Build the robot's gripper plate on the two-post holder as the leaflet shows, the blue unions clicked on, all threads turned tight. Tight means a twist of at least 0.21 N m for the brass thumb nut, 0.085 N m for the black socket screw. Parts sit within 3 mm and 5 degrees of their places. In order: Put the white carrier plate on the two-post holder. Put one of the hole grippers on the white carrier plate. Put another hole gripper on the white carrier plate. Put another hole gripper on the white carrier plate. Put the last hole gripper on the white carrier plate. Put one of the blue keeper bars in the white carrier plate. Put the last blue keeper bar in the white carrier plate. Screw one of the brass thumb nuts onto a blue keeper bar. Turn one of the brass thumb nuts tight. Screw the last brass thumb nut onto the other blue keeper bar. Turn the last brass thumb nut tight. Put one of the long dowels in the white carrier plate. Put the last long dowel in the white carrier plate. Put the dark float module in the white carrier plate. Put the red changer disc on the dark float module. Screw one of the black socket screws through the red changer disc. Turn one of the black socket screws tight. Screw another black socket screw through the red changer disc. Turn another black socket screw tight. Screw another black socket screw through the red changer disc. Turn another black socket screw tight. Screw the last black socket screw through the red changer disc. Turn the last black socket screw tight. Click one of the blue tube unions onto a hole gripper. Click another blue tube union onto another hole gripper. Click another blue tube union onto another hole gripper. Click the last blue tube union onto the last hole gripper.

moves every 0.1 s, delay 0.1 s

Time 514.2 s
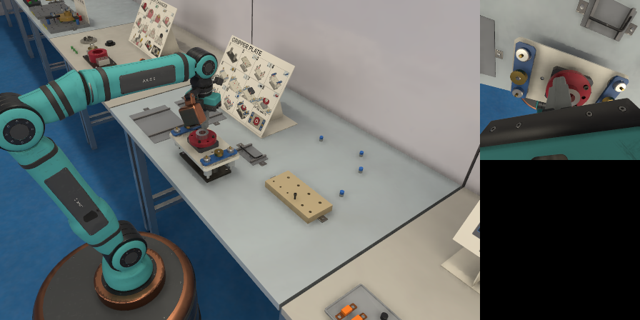C536 R469681542500600500598500478000

R499499499500422500500
R499499500500421499500
R499499500500421499500
R499499500500421499500
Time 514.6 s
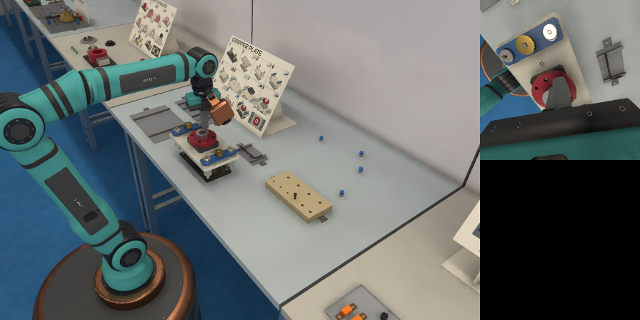C536 R469681542500600500588501548000

R499499499500421500500
R499499499500421500500
R499499499500421500500
R499499499501421500500
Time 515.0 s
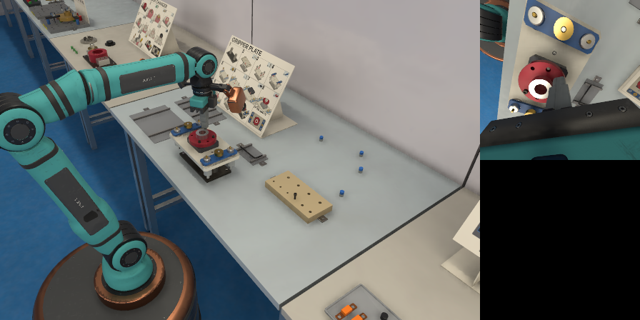C536 R469681542500600499513501599000

R499499499501421500500
R499499500501421500500
R499499500500422500500
R499499500500422500500
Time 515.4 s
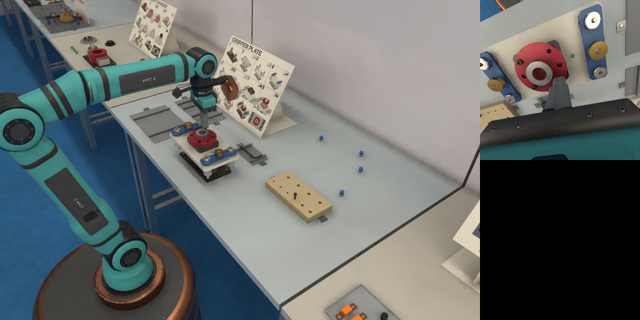C536 R469681542500600500435500576000

R499499499500422500500
R499499499500421500500
R499499499500421500500
R500499500500421500500
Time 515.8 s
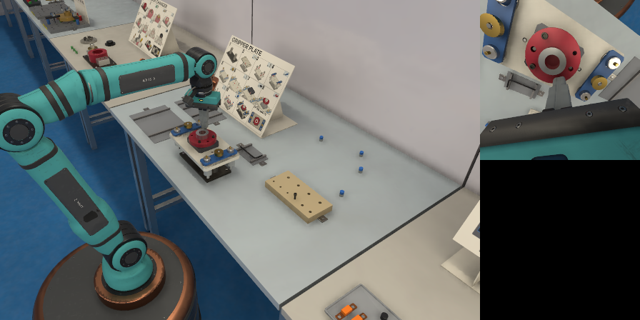C536 R469681542501600500400501504000

R500499500500421501500
R500499500500421501500
R499499500500421500500
R499499499500421500500
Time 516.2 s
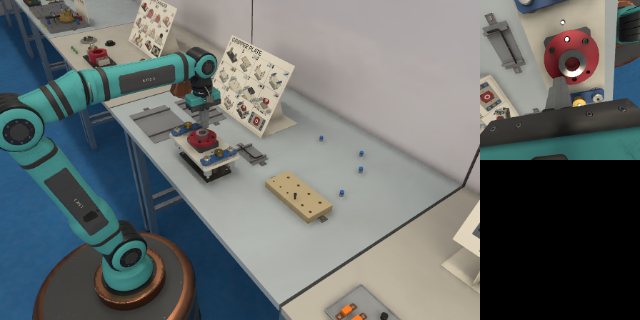C536 R469681542500600500430500429000

R499499499500421500500
R499499499499421500500
R499500500499425500500
R499502500499445500500
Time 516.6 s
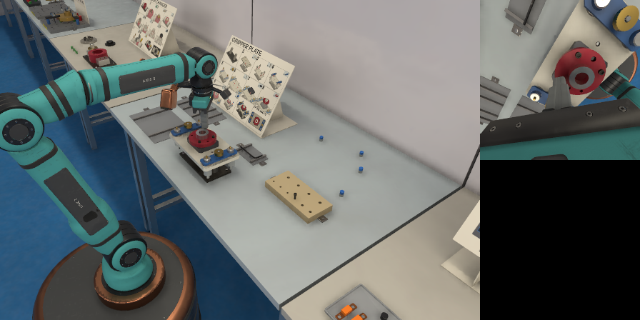C536 R469681542500600500506500400000

R499505500500471500500
R499505500500509500500
R499503499500541499500
R499503499500563500500
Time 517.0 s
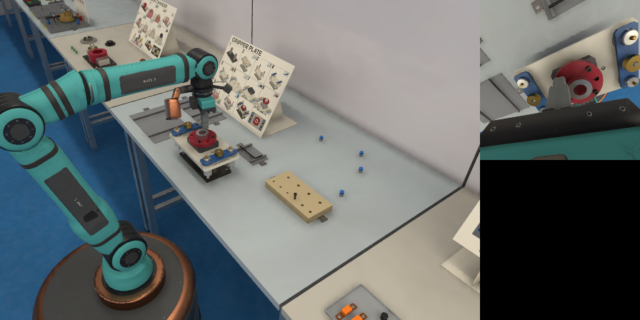C536 R469682542500600500533500406000

R499503499500574500500
R499503499500578500500
R499503499500580500500
R498503499500580500500
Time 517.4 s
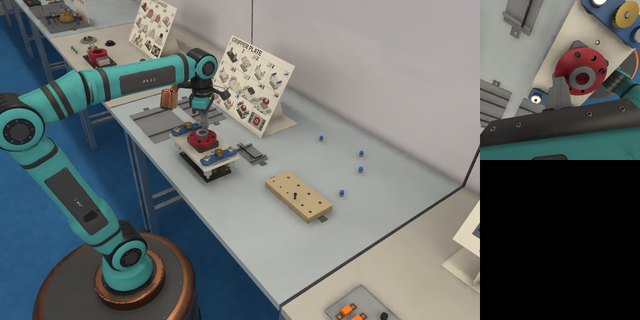C536 R469682542500600500461500408000

R498503500501580500500
R498503500501580500500
R498503500501580500500
R498503500500580500500
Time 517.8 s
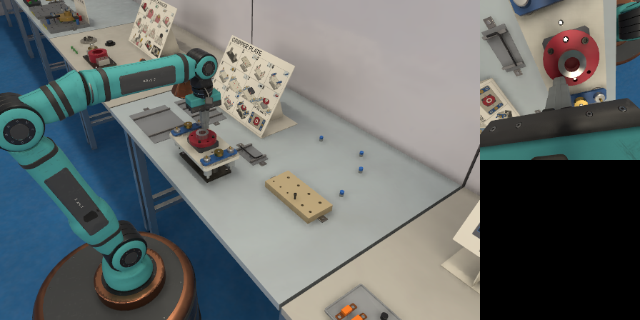C536 R469682542500600500406500467000

R498503500500580500500
R498503500500580500500
R498503500501580500500
R499503500501580500500
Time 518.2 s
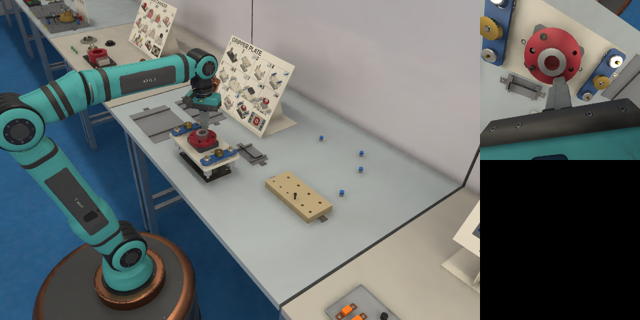C536 R469682542500600500412500548000

R499503500500580500500
R499503500500580500500
R499503500500580500500
R499503500500580500500
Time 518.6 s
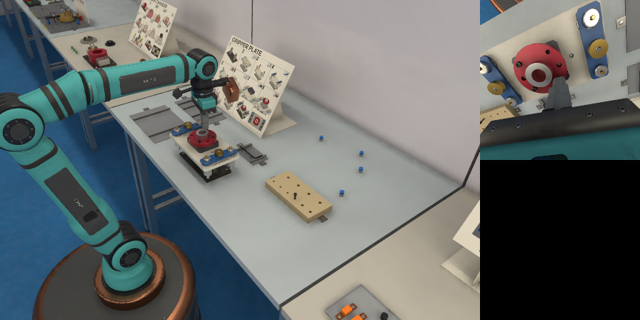C536 R469682542500600500476500597000

R499503500500580500500
R499503500499580500500
R499503500499580500500
R499503500499580500500
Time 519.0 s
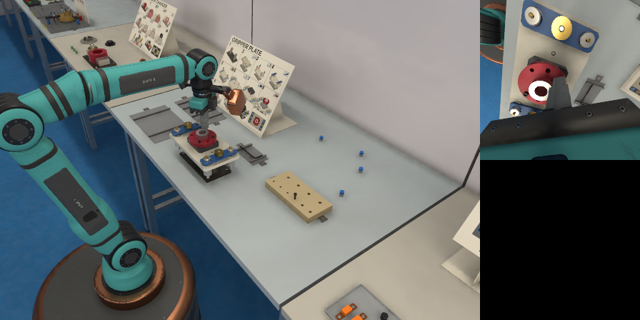C536 R469682542500600501547499588000

R499503500500580500500
R499503500500580500500
R499503500500580500500
R499503500500580500500
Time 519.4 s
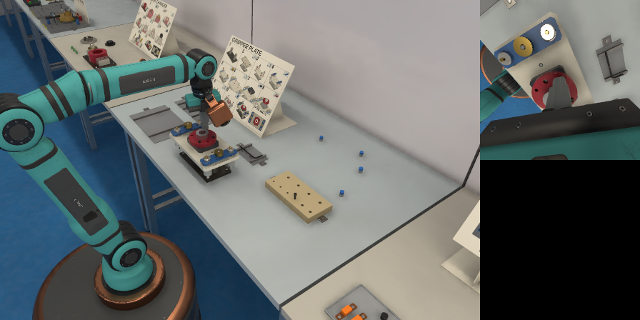C536 R469682542501600500599499514000

R499503500500576501500
R499503500500557501500
R499503500500535501500
hold
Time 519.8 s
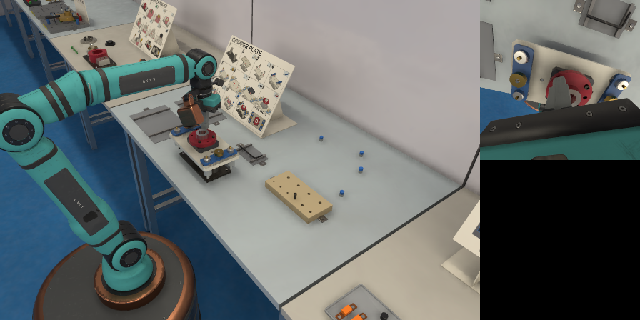C536 R469682542500600500583500445000

hold
hold
hold
R499500500
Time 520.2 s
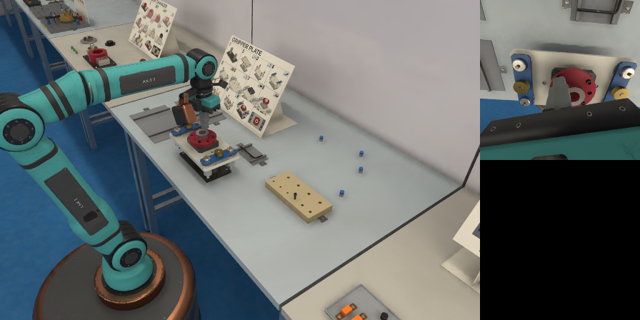C536 R469682542500600500578500438000

R499497500500497500500
R499496500500477500500
R499496500500455500500
R499497499500436500500
R499498499500427500500
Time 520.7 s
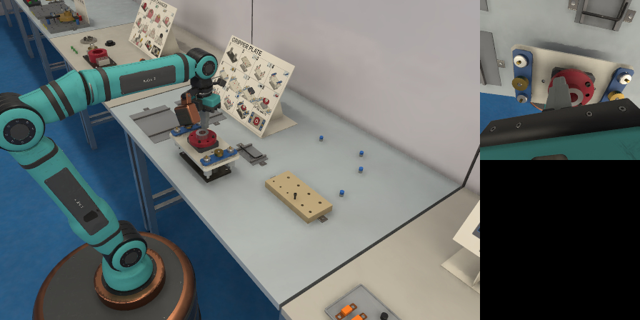C536 R469681542500600500592500460000

R499498499500423500500
R499498499500421500500
R499499500500421499500
R499499500500421499500
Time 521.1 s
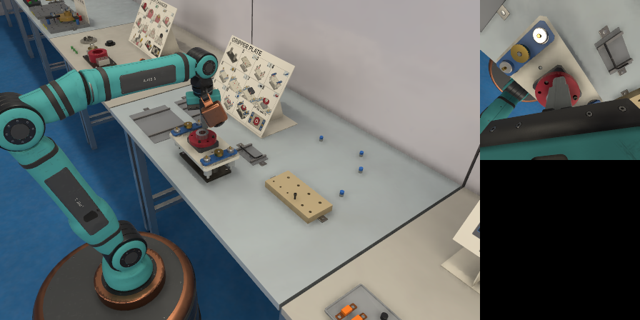C536 R469681542499600500592501538000

R499499500501421500500
R499499499500421500500
R499499499500421500500
R499499499500421500500
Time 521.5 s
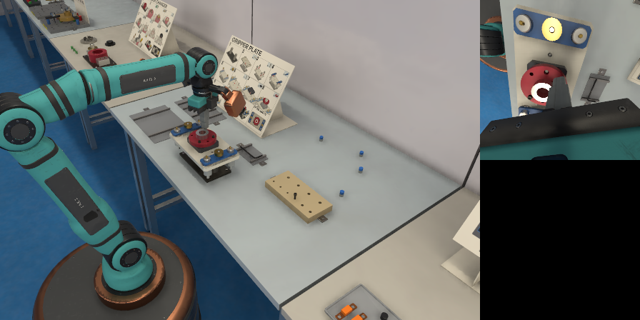C536 R469681542500600500534501594000

R499499499501421500500
R499499500501421500500
R499499500501422500500
R499499500500422500500
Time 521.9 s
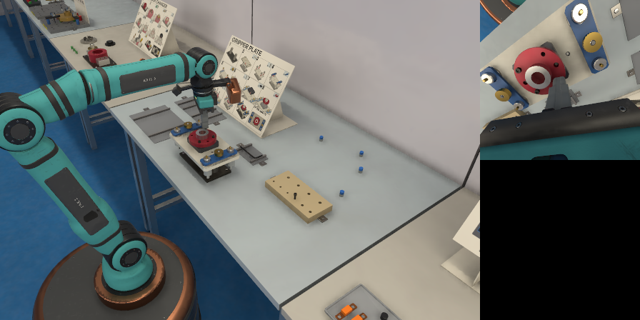C536 R469681542500600500453500588000

R499499499500422500500
R499499499500421500500
R499499499500421500500
R499499499500421500500
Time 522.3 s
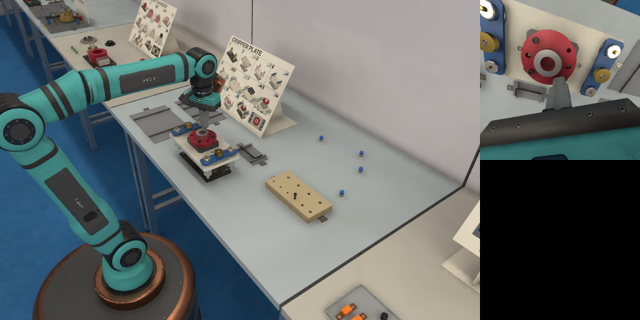C536 R469681542500600500403500525000

R499499500500421500500
R499499500500421501500
R500499500500421501500
R500499500500421501500
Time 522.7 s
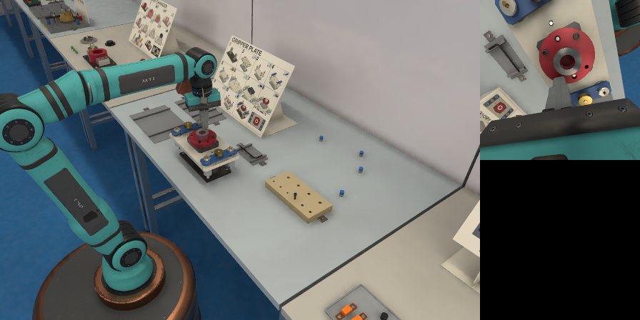C536 R469681542500600500417500445000

R499499499500421500500
R499499499500421500500
R499499499500422500500
R499500500499425500500
